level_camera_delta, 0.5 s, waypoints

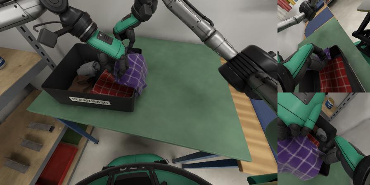R -53 281 415, 1 100 0, -99 1 14, 0, tips 15 32 125, 23 48 125, 5 47 125, -10 43 56, -22 42 51. L -74 278 275, -1 100 0, -100 -1 5, 0, tips 15 -40 123, 23 -55 125, 6 -54 125, -11 -43 56, -22 -42 51. Base. Head -6 49. Camera 1300, 1 82 57, 100 -1 0

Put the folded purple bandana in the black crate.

R493506501500500500500t502517495i499495498m500494496r500500500l500500500 L492507500500500500501t501491497i499504499m500505498r500500500l501500500 B500500500
